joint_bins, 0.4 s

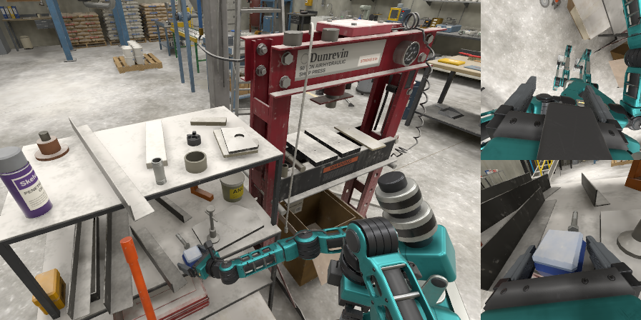R joints 75 -12 -76 27 0 -58 -97, 759 -43 22, 88 -31 -37, -33 -94 0, 94. L joints 162 40 -106 98 -31 114 -118, 261 180 363, 0 0 -100, 0 -100 0, 94. Torso joints 12. Camera 376 512 912, 25 -79 -56, -95 -30 -1

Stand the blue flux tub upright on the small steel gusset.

127 129 127 129 126 128 131 174 128 128 128 128 128 128 128 255 128
